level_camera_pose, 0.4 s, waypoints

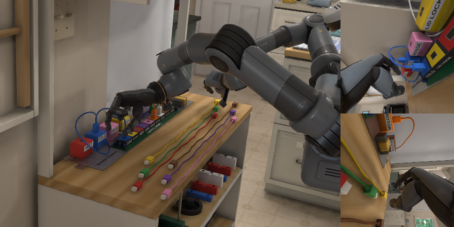R 222 556 1792, 29 64 71, -79 -25 55, 18, tips 17 23 124, 26 70 125, 6 44 75, -13 40 66. L -101 529 1301, -29 64 -71, 96 24 -17, 18, tips 16 -22 123, 26 -70 124, 6 -44 75, -13 -40 66. Base. Camera 607, 3 34 94, 100 -8 0
R556639698529564571421475555018t500500500i500500500m500500500r500500500 L475632575471564429596524483018t500500500i500500500m500500500r500500500 B500500500

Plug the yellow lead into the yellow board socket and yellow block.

R555640698529564571420476555018 L487636570471564429596524483018
